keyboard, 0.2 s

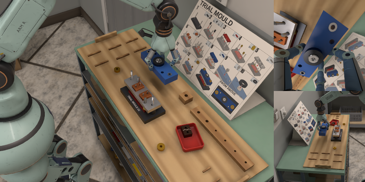R 85 731 784, 1 100 1, 86 -1 50, 54, tips 0 -49 147, 21 18 144, -21 18 144. Base. Camera 848, -1 75 66, 100 2 0

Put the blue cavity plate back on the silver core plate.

> a18 r21 s27 x15
